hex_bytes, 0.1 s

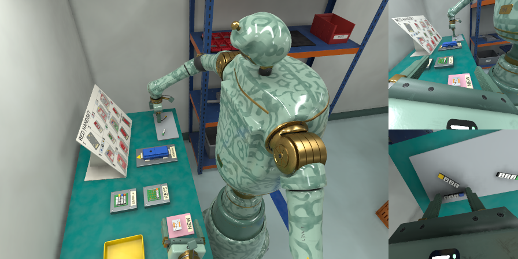R -197 922 1119, 0 100 1, 23 1 -97, 58. L -33 804 401, -23 16 96, 92 36 16, 110. Base. Camera 1748, 1 67 74, 100 -2 0

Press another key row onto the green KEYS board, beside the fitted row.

800800800800800800794800800800800800800000800800800
